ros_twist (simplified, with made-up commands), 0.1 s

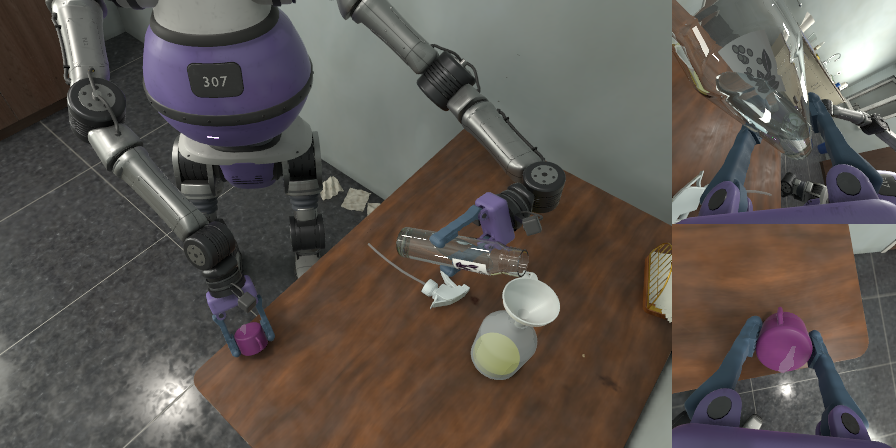R 670 74 30, 50 27 -82, 40 -92 -6, 54. L 633 424 246, 48 -85 -19, -28 -36 89, 50. Camera 1074 215 908, -61 3 -79, 5 100 0

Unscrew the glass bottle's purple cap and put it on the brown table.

right_twist: {linear: {x: 0.000, y: 0.001, z: 0.000}, angular: {x: 0.00, y: 0.00, z: 0.00}}
right_gripper: {position: 0.085}
left_twist: {linear: {x: 0.024, y: 0.028, z: -0.001}, angular: {x: -0.13, y: 0.04, z: 0.02}}
left_gripper: {position: 0.041}
